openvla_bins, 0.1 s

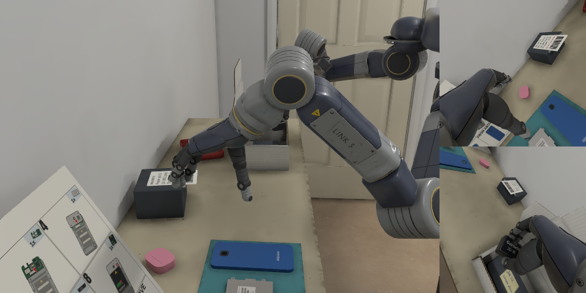R 149 -64 1113, -1 93 36, -90 15 -42, 33, tips 15 20 124, 24 68 125, 6 67 125, -10 42 56, -22 42 51. L -8 66 684, -4 91 41, 89 22 -40, 96, tips 15 12 123, 21 -106 124, 4 -106 125, -13 -107 122, -28 -104 102. Base. Camera 1343, -4 -93 -37

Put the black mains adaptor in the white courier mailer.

128 120 146 128 131 127 48 128 128 128 128 128 128 128 128 128 128 128 128 128 128 128 128 128 128 128 128 128 255 128 128 128 128 128 128 128 128 128 128 128 128 128 128 128 128 128 128
